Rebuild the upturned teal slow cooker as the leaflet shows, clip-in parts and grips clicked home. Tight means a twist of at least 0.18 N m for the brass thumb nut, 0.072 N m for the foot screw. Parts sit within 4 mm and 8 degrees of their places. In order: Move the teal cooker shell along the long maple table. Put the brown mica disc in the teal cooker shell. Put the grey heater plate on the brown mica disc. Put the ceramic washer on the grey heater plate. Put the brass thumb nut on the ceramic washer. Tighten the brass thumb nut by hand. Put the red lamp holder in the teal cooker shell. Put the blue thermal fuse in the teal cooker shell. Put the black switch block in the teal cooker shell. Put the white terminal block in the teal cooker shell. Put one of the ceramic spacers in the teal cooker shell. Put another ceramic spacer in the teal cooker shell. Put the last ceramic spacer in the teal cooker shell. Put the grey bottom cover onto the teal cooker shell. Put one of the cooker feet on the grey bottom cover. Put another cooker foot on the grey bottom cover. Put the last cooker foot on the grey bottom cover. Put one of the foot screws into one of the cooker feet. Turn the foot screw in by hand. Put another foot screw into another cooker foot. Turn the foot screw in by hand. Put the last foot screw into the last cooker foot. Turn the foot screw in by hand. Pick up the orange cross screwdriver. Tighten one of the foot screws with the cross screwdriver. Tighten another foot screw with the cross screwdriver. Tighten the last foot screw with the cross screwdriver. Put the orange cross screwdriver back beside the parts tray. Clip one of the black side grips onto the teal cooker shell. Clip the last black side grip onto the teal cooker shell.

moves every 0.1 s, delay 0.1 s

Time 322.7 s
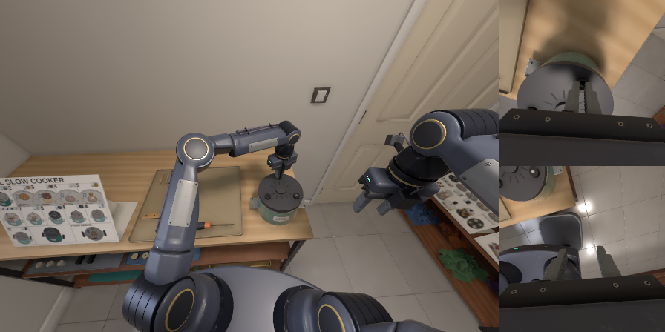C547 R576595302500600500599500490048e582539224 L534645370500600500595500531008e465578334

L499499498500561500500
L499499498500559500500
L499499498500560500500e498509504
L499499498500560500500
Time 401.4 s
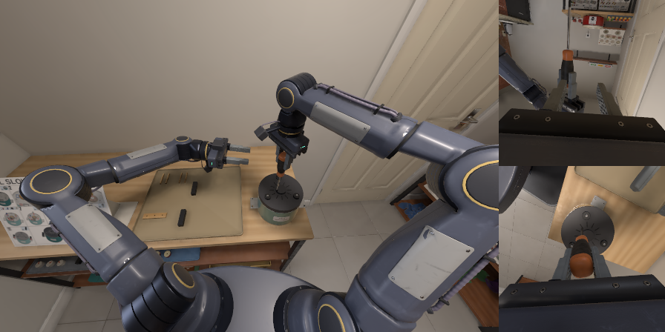C547 R528599344502600501439500579028e581544286 L502600356599505490510500599048e394579305

R492499498500451500500
R491499498500450500500
R492500499500451500500
R492500499500450500500
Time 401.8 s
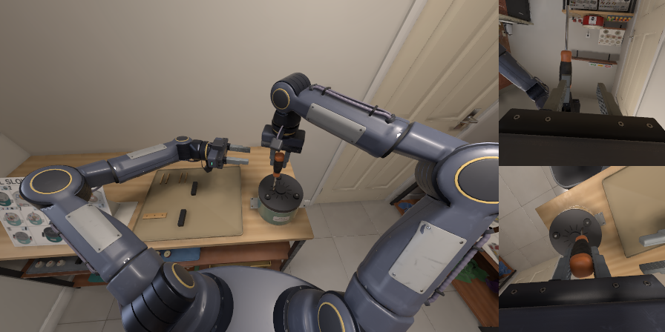C547 R524598344501600502402501518028e582547290 L502600356599505490510500599048e394579305

R492500499500451500500
R493502498500457500500e503511514
R495506498500465500500
R497510499500478500500
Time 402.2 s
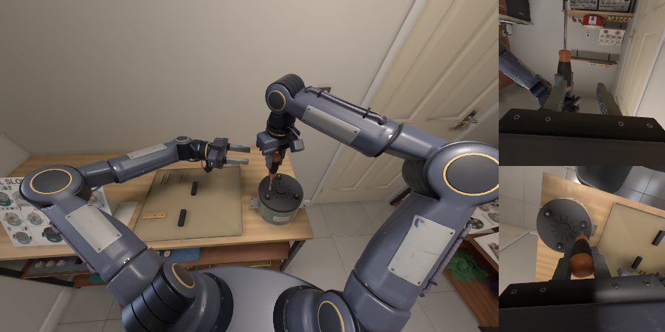C547 R521599344500600502412501453028e583551296 L502601356599505490510500599048e394579305

R498511498500490500500
R500506498
hold
R501499499
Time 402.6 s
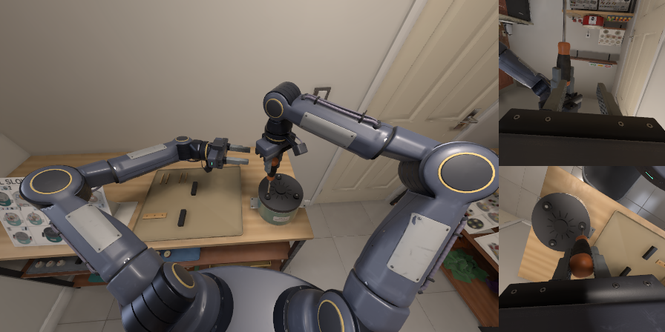C547 R520603344500600502419501441028e584553298 L502601356599505490510500599048e394579305

hold
hold
hold
R501499499
R502499499
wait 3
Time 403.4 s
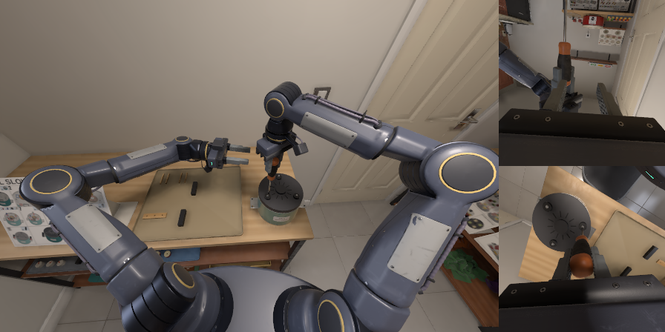C547 R521603344500600502419501441028e584553298 L502601356599505490510500599048e394579305

R499501498
R499503498500500501500
R500505498
R501505499
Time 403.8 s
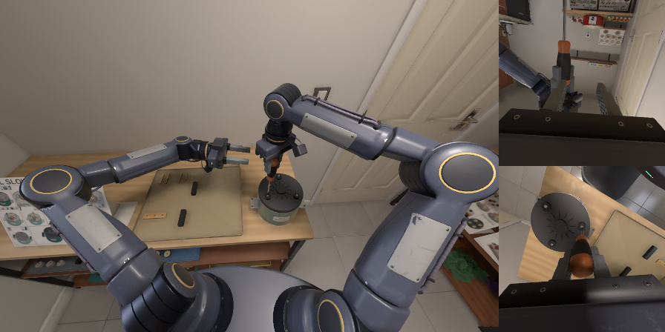C547 R520604344499600502419500441028e585553298 L502601356599505490510500599048e394579305

R500505499
R500504499501503500500
R500503499501518501500
R501503499501536501500
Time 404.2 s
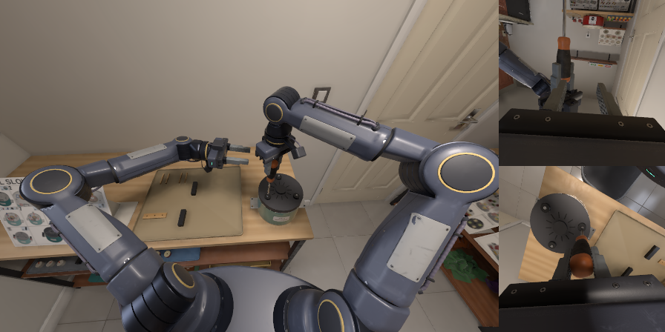C547 R520606344500600502413501450028e584553297 L502601356599505490510500599048e394579305

R501503500500544501500
R501503500500547500500
R501503500501547500500
R501502499501547500500
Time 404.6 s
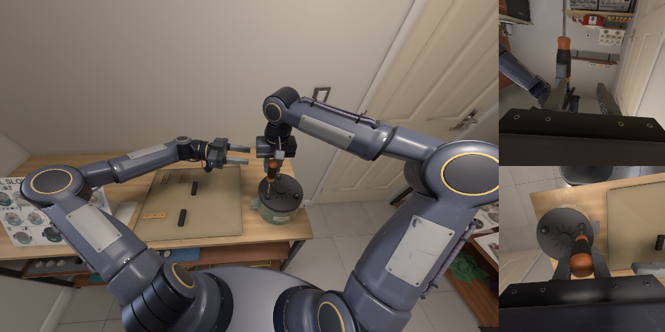C547 R520606344500600501400500505028e582550295 L502601357599505490510500599048e394579305

R501502499501547500500
R501502499501546500500e494496496
R501502499501547500500
R501502499500547500500
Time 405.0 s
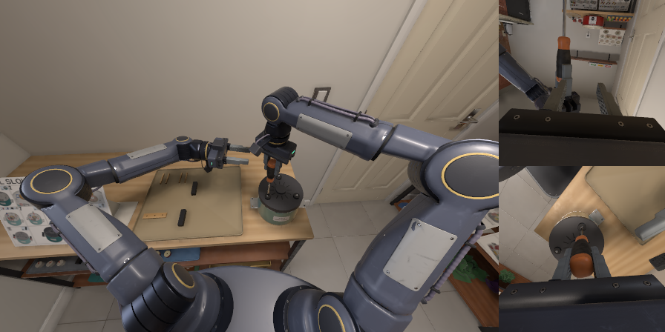C547 R520606344501600501426500567028e579547292 L502600357599505490510500599048e394579305

R501502499500546500500
R501502499500545500500
R501502499500546500500
R501502499500547500500
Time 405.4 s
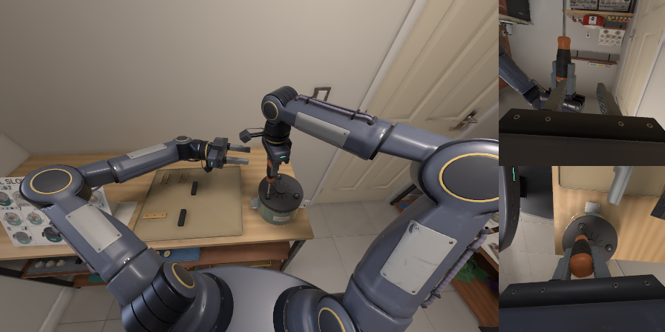C547 R520606344501600500484500599028e576544289 L502600356599505490510500599048e394579305

R501502498500547500500
R501502498500547500500
R501502498500547500500
R501502499500546500500
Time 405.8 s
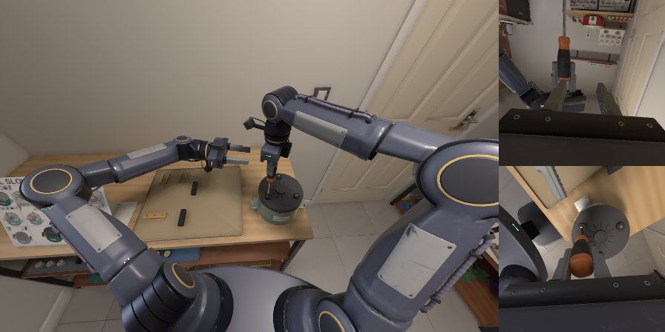C547 R520606344501600499550500587028e574542287 L502600356599505490510500599048e394579305

R501502499499546500500
R501502499499546500500
R501502498500546500500
R500502498500547500500
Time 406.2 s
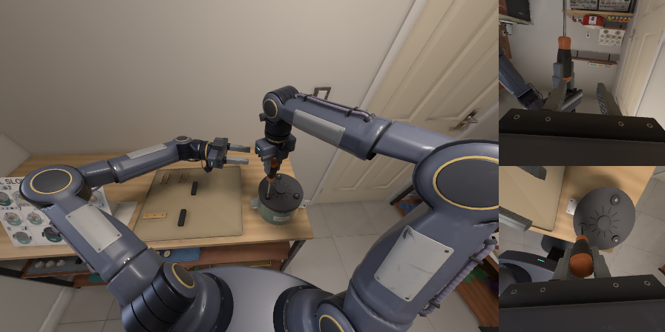C547 R520606344500600498593501537028e571540285 L502600356599505490510500599048e394579305

R500502498500547500500
R500502498499546500500e497498498
R501502498499547501500
R501502498500544501500
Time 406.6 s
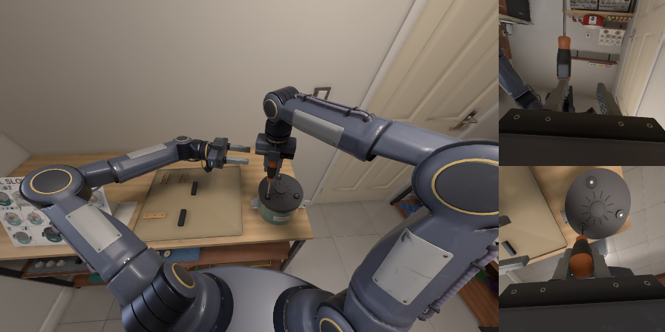C547 R520606344499600499593500463028e569539282 L502600356599505490510500599048e394579305

R500502498500528500500
hold
R500502499499503501500
hold
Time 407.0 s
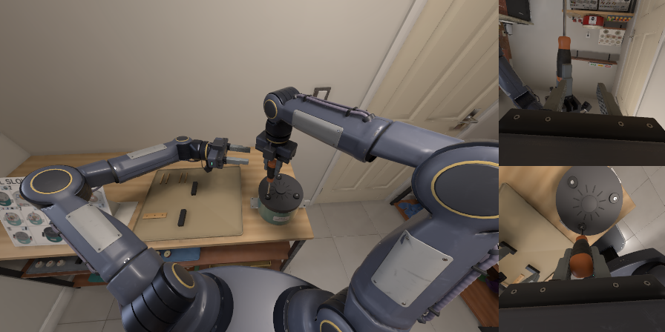C547 R520606344499600499581500442028e568538281 L502601356599505490510500599048e394579305

hold
R500496498500499501500
R500490498500497501500
R500481499500493501500
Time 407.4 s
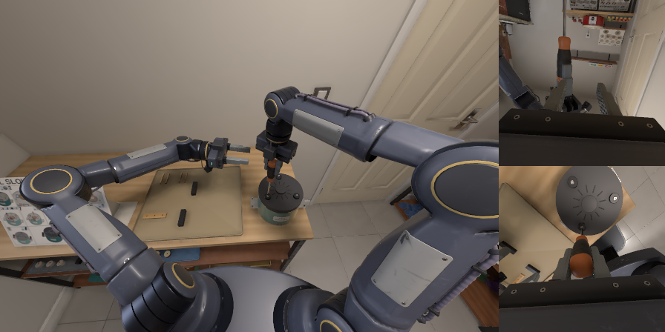C547 R520605344499600499582500443028e568538281 L502601356599505490510500599048e394579305

R501479501500488500500
R504486506500476499500
R508494510500465499500
R510498513500457500500
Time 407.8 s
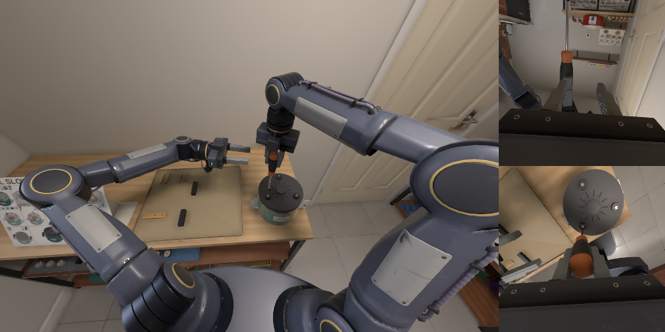C547 R521599346499600498594500466028e568539282 L502600356599505490510500599048e394579305

R511499515500453500500
R510499515500451500500
R510500515500451500500
R510500515501450500500
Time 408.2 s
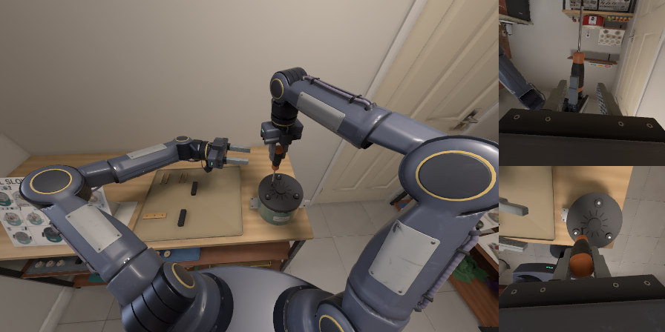C547 R526598353500600498591501542028e570543289 L502600356599505490510500599048e394579305

R510500514501451500500
R510499514500452500500
R510499515500452500500e506512516
R510499514501452500500e507512515
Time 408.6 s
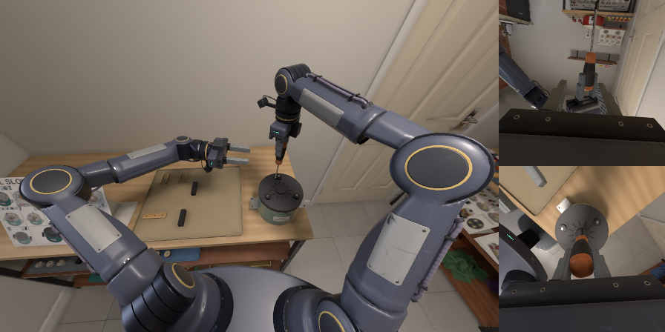C547 R529598359501600498549501587028e571546294 L502600356599505490510500599048e394579305

R511499514501451500500
R510500514500451499500
R509500514500452499500
R508503512501458500500
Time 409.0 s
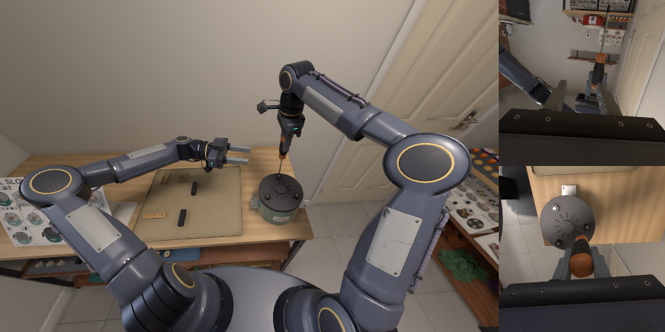C547 R533598366502600500479501598028e573550299 L502600356599505490510500599048e394579305

R507506510501466500500
R505509505500479500500
R502510501500491500500
R501507499
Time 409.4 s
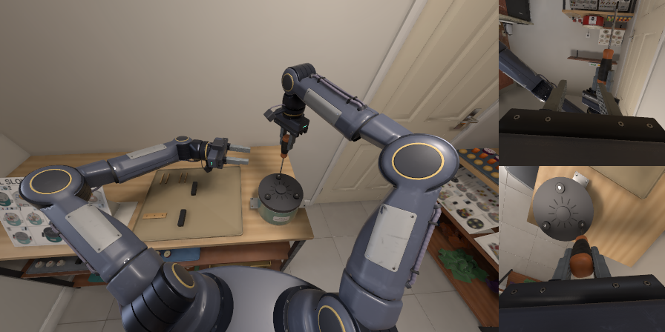C547 R535602370502600501442500581028e575554303 L502600356599505490510500599048e394579304

hold
R500499498
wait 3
R499501498
R498503498500500501500
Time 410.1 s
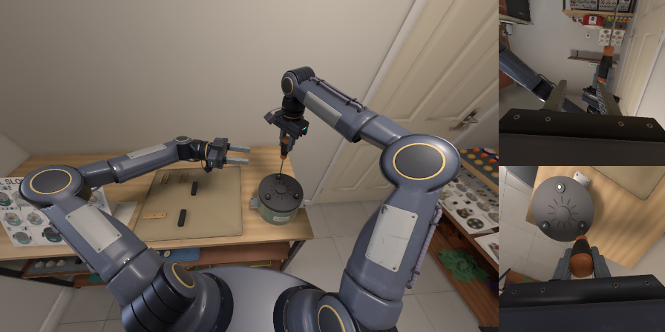C547 R535603370502600501441500581028e576554303 L502600356599505490510500599048e394579304

R499505498
R500505499
R501505499
R501504499500503500500
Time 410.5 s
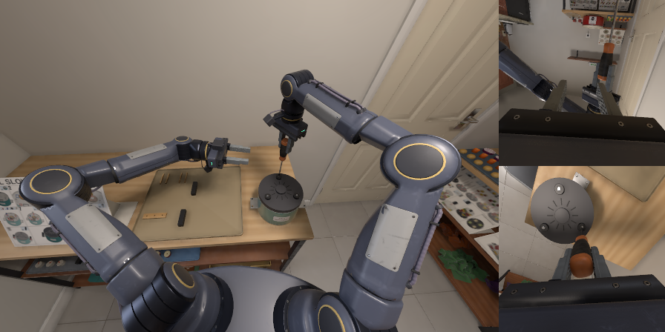C547 R534605370501600501441500581028e576554303 L502600356599505490510500599048e394579304

R501503499500519500500
R500503499500536500500
R500503499500544500500
R501503499500546500500
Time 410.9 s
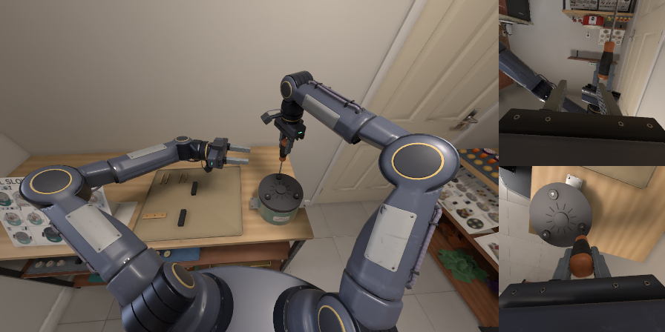C547 R535606370501600500464500593028e575553303 L502600356599505490510500599048e394579305

R501503499500546501500e497499499
R501502499500546501500
R501502499500546500500
R500502499500547500500
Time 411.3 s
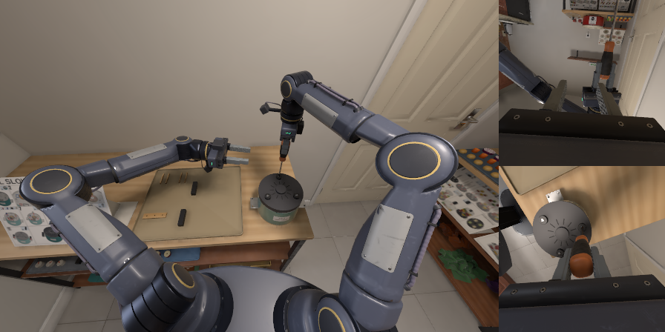C547 R535606370501600499530500595028e573552302 L502600356599505490510500599048e394579305

R500502499500548500500
R501502499500546500500
R501502499500547500500
R501502499500546500500
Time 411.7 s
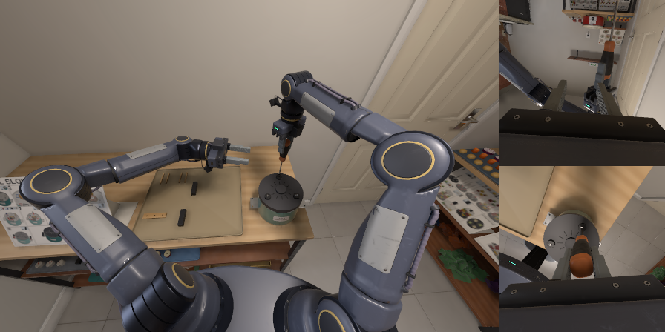C547 R535606370500600499588500548028e569550300 L502600356599505490510500599048e394579305

R501502499501546500500
R500502498501546500500
R500502499500547500500
R501502499500546500500e497498499
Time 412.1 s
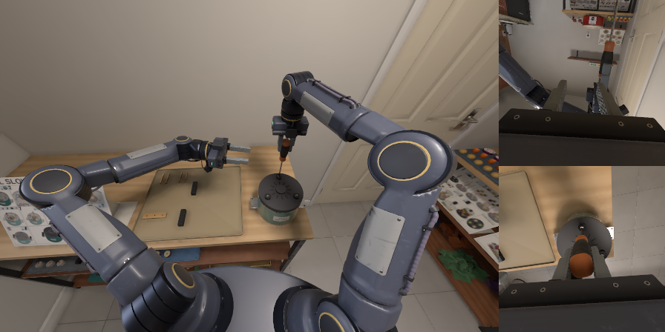C547 R534606370500600499600500491028e567548298 L502600356599505490510500599048e394579305

R501502499500547501500
R501502499501547501500
R500502499500546500500
R500502499500547500500
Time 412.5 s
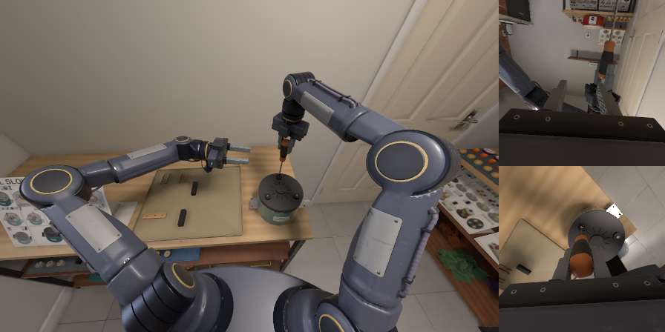C547 R534606370499600499572501431028e565547297 L502601356599505490510500599048e394579305

R501502499500548500500
R501502499500546500500
R501502499500547500500
R501502499500547500500
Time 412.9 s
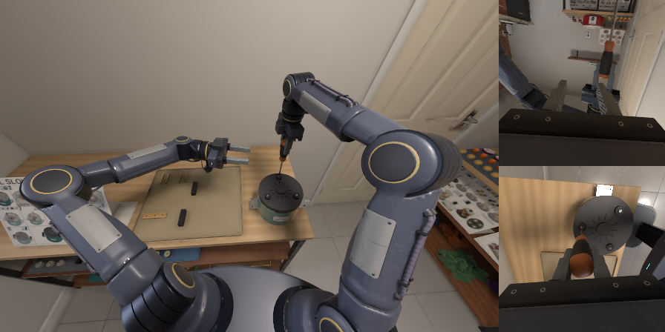C547 R534606370499600500514500401028e562545296 L502600356599505490510500599048e394579305

R501502499500547500500
R501502499500544500500
R500502499501529500500
hold
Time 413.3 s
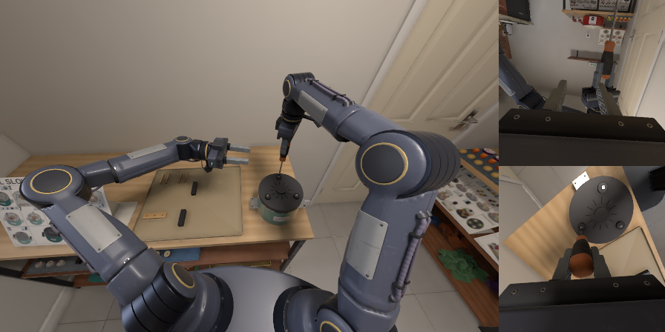C547 R535606370499600501450500413028e558544294 L502600356599505490510500599048e394579305

R501502499500503500500
hold
hold
R501495498501499500500
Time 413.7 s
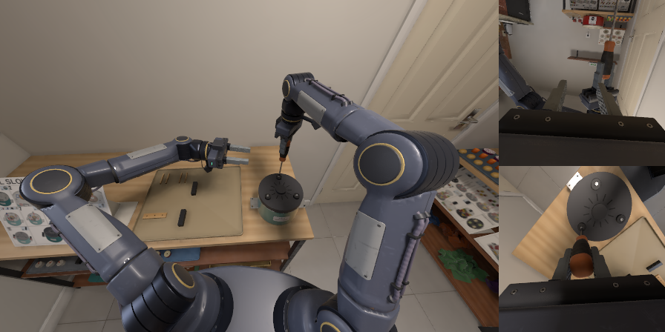C547 R534606370499600501442500418028e558544294 L502600356599505490510500599048e394579305

R501489498501497500500
R501481497500492500500
R501480495500485500500
R501486492500472500500
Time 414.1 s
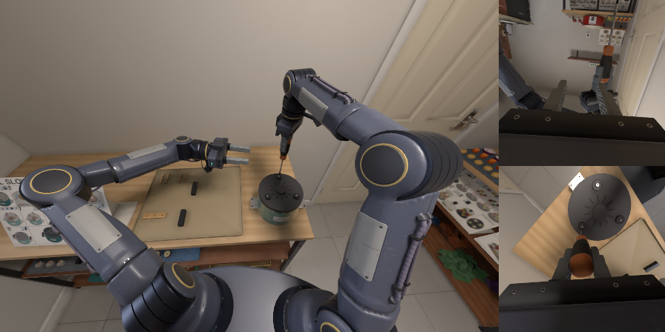C547 R534602369499600501447501415028e558543293 L502600356599505490510500599048e394579304

R502493488500460500500
R502498485500453500500
R502498484500452500500e516498493
R502498484500450500500
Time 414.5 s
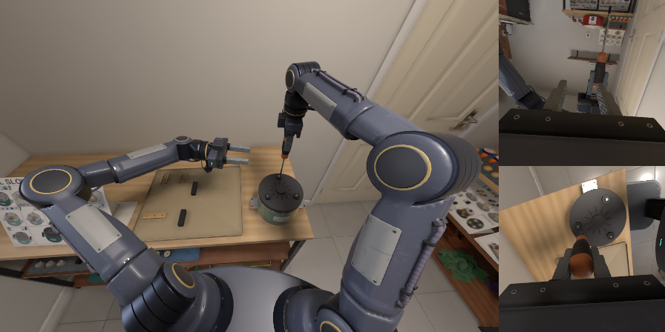C547 R535598365499600501506501400028e564542290 L502600356599505490510500599048e394579304

R502499484500450500500
R501499484500451500500
R502498484500450500500
R502499485500452500500
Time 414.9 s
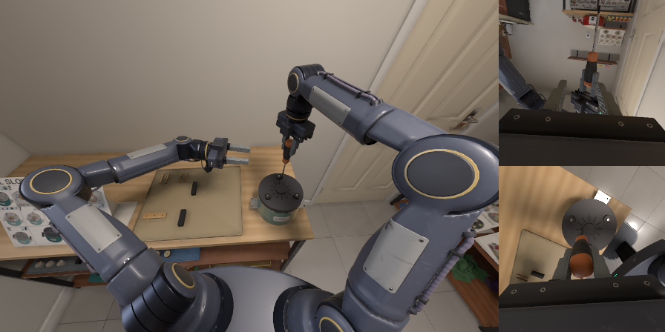C547 R535598359499600500565501424028e568541287 L502600356599505490510500599048e394579305

R502499485500454500500
R501499488500464500500 L506499498
R501499492500475500500 L512499497
R501499496500488500500 L523500496
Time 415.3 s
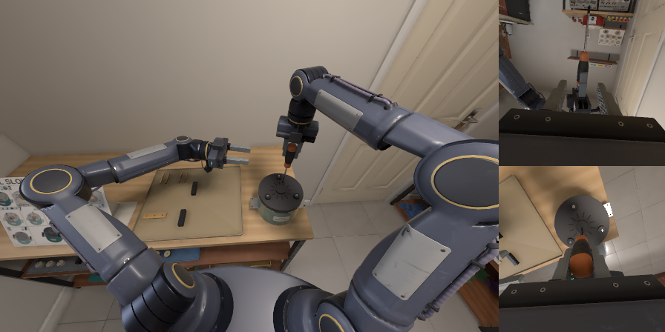C547 R536598354499600500598501479028e572540283 L502600356599505490510500599048e394579305

L532500496
L539499495
L540499494
R501499498500500500500 L536500494
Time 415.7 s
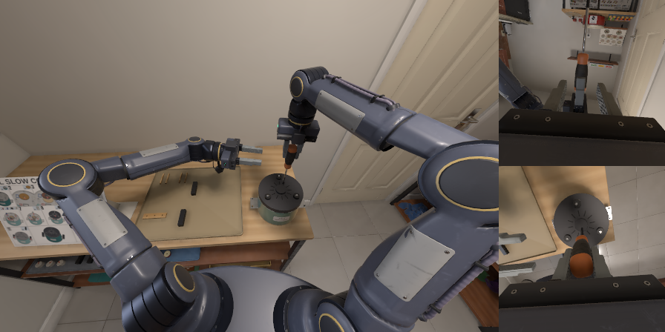C547 R536598353499600499599501489028e573540283 L515600355599505489511500599048e399579311

L531500495
L527499496e514505515
L523499496e512505513
L520499496e511504511
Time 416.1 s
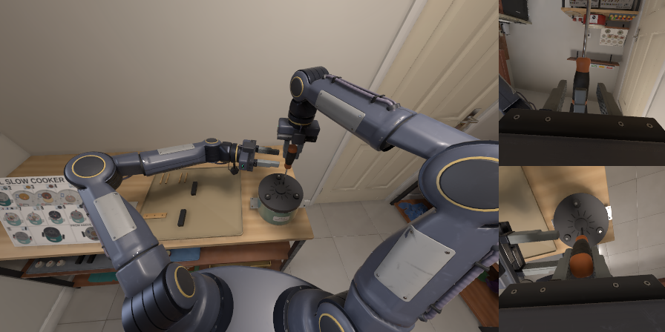C547 R536598353499600499599501489028e573540283 L529601354599505489511500599048e406581319

L520499496
L517499497
L513499498500500500475
L507500498
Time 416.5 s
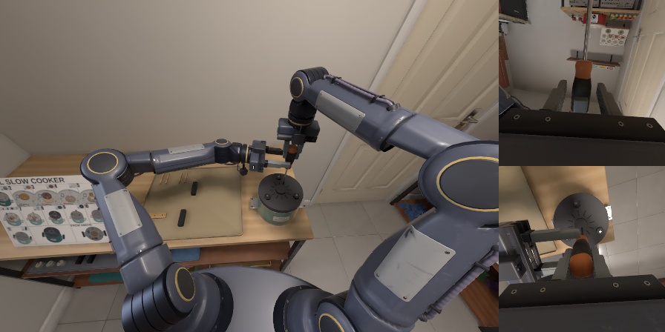C547 R536598353499600499599501489028e573540283 L537601353599505489511500599048e410582323

hold
L500499499
hold
hold
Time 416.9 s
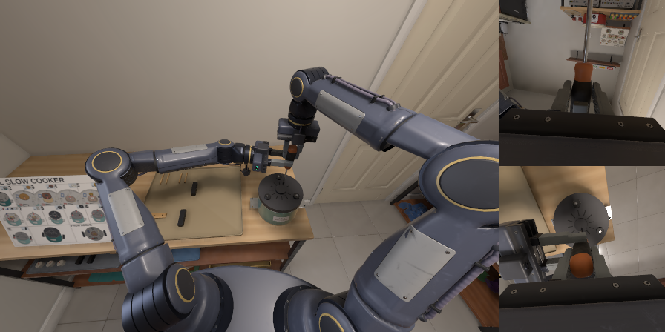C547 R536598353499600499599501489028e573540283 L538601352599505489511500599032e412583324

R500500499
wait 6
R500500498500500500520
hold
hold
hold
R500500499
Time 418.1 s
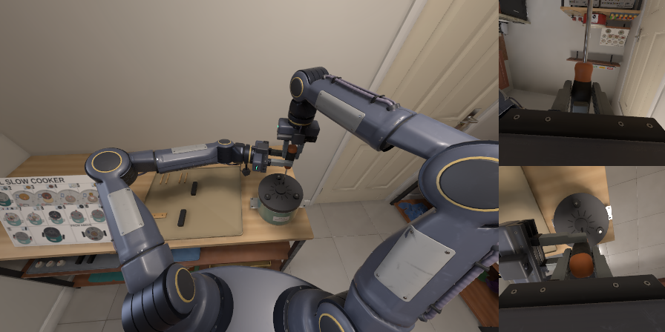C547 R536598353499600499599501489038e573540283 L538601352599505489511500599032e412582324

hold
R500496499
R500490499
R500478499
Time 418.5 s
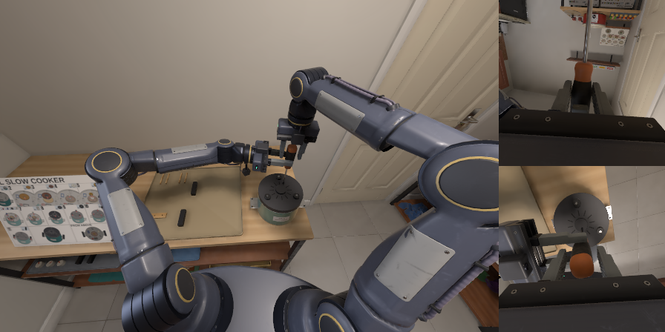C547 R536597353499600499599501489048e572540283 L538601352599505489511500599032e412582324

R500466499
R504462492 L497499499
R513466481 L490499500
R522478470 L479497501
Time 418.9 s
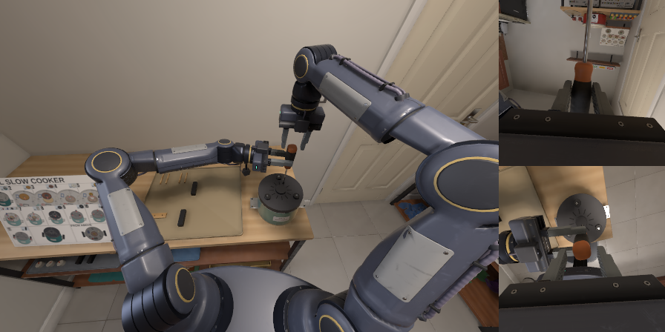C547 R536586352499600499599501489048e571539282 L538601352599505489511500599032e411582323

R529495462 L467496501
R533507457 L455497502500500502500
R533511456 L449499502501501505500e477485470
R532512456 L447503500503502510500
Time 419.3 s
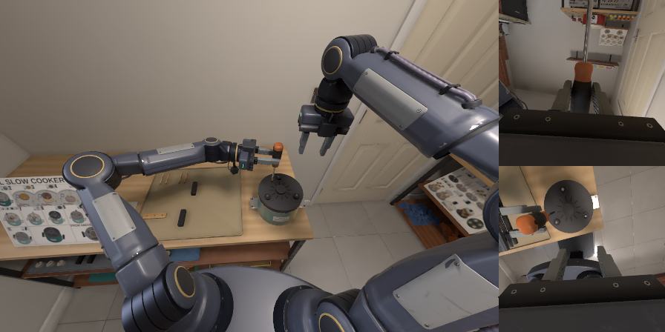C547 R548582337499600499599501489048e579536266 L525600354599506490510500599032e404579316

R533513456500500499500 L446508496505503516500
R533515457 L450512492506504522500
R532516457 L457515490506505526500
R531516459 L465517490507505527500
